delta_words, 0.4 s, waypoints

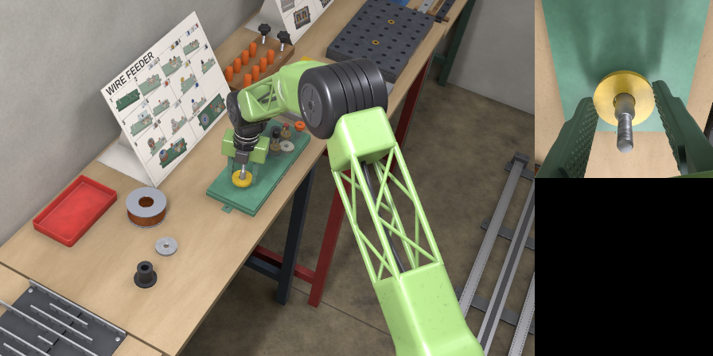R 56 1298 1233, 0 100 0, 98 0 -22, 52. Base. Camera 1352, 7 72 69, 100 -9 0

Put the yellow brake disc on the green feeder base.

R down 10 close 11 B500500500
